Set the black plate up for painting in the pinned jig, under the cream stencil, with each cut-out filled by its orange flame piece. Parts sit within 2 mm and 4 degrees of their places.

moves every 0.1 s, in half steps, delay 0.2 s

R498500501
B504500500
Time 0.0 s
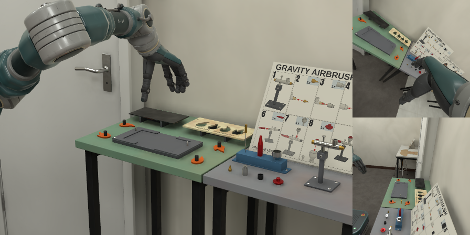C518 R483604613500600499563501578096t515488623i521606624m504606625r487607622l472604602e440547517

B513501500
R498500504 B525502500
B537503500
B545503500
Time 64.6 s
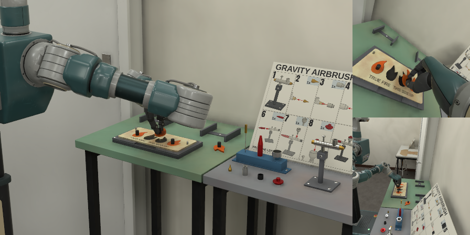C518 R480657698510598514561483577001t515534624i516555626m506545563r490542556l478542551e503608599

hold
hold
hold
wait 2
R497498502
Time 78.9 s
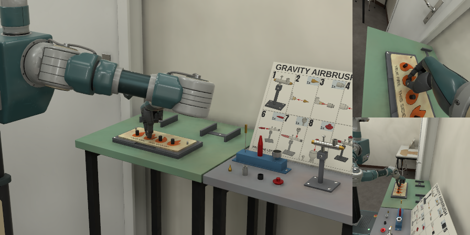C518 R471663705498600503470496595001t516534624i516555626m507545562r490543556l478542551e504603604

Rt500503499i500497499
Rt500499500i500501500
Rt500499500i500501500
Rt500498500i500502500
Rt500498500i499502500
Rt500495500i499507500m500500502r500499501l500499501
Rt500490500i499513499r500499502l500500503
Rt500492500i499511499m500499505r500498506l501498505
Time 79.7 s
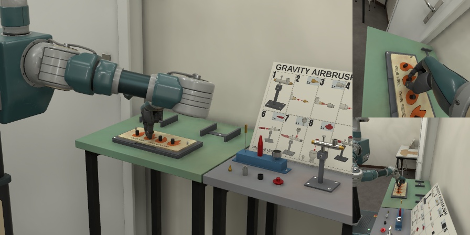C518 R471664705498600503470496595005t515531624i516558626m507545562r490543556l478542551e504603604

Rt500497500m499498508r500499504l500499503
Rm499500506r500497504l501498504
Rr500498503
R497496499i500499500m500500502r500499503l501499503
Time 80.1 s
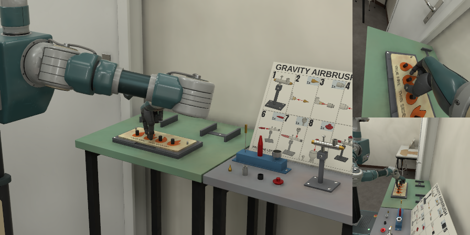C518 R471664705498600503470496595019t515523624i515569625m507544566r490541560l478540555e504603604

R497480499m500499503
R497458499r500500502
R495432499m500500502r500501502
R491414493
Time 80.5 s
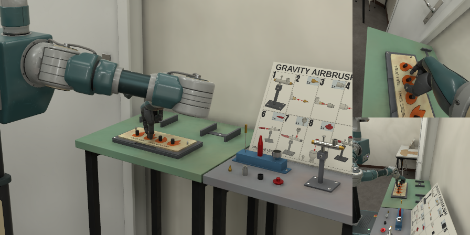C518 R471662705498600503470496595018t515524624i515571625m506543572r490539564l479539559e505603604

R481410481
R472414468e501460474
R465422458
R464430456
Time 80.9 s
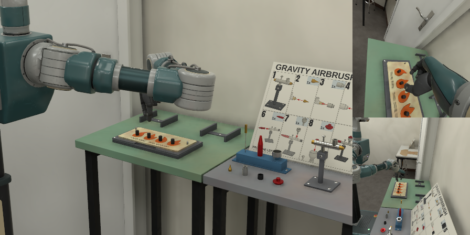C518 R470648704498600503470496595018t515524624i515571625m506543574r490540566l479539559e505597602

R472448465
R480468479
R489486490
hold
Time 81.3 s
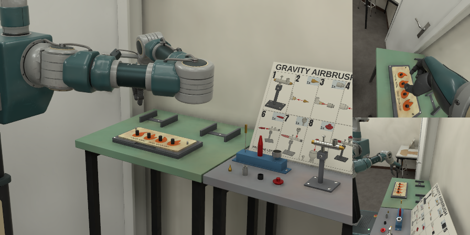C518 R464630694499600504470496595018t515524624i515570625m506543574r490540566l479539559e505590596

hold
hold
hold
hold
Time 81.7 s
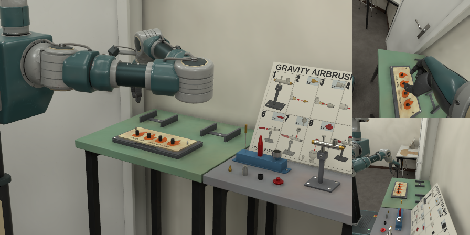C518 R463629693499600503470497595018t515524624i515570625m506543574r490540566l479539559e504590595

hold
hold
hold
hold
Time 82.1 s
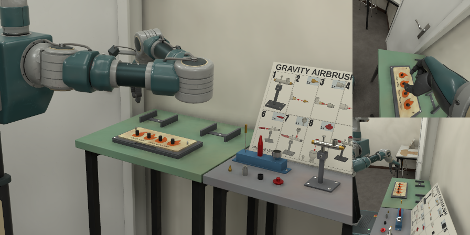C518 R463629693498600503470497595018t515524624i515570625m506543574r490540566l479539559e504590595

R496498500
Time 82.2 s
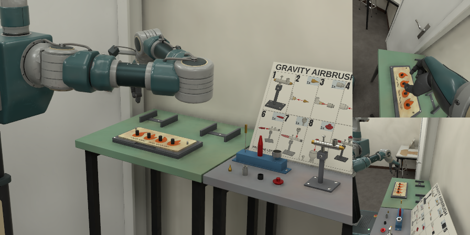C518 R463629693498600503470497595018t515524624i515570625m506543574r490540566l479539559e504590595

done
